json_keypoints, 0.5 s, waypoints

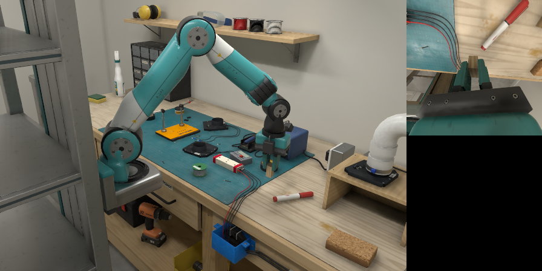R 599 -348 1022, 0 0 -100, 32 -95 0, 17. Camera -213 -917 1537, 62 68 -39, 73 -68 0
{"arm": {"points": [598.6, -348.4, 1142.2, 592.7, -330.2, 1022.3, 604.5, -365.6, 1022.1]}}

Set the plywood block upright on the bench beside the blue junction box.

{"arm": {"points": [561.0, -489.4, 1119.7, 557.8, -479.9, 999.7, 564.1, -498.9, 999.7]}}
